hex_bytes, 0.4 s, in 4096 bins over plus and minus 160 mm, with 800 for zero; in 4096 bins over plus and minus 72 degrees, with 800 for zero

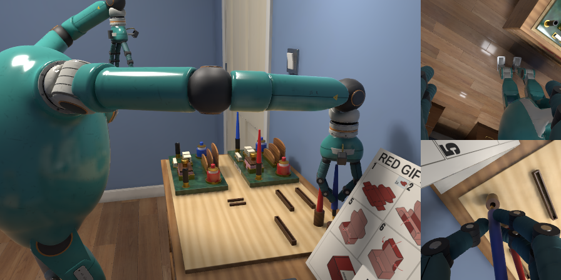R 287 375 724, 0 100 0, -96 0 29, 3, tips 0 -10 145, 12 10 147, -12 10 147. L -351 124 1377, 0 100 -1, 63 -1 -77, 126, tips 0 75 145, 12 -74 147, -12 -74 147. Base. Camera 507, -1 31 95, 100 3 0

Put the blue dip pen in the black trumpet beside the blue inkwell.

6C69B7630800800800FF6800800800800800800800800800800800800800800800000800800800800800800800800800800800800
